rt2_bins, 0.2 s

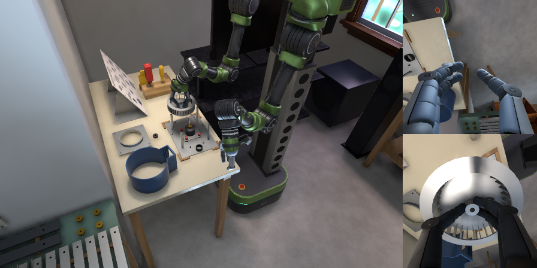R 498 -83 969, 0 0 -100, -93 38 0, 11, tips 0 -13 144, 12 14 146, -12 16 146. L 483 421 1030, 0 0 -100, 23 97 0, 25, tips 0 22 146, 12 -20 147, -12 -20 147. Base. Camera 852 984 1867, -29 -64 -71, -91 40 1

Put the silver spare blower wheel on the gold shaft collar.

0 122 158 124 128 129 132 255 128 128 128 128 128 128 128 128 128 128 128 128 128 128 128 204 128 128 128 128 128 128 128 128 128 128 128 128
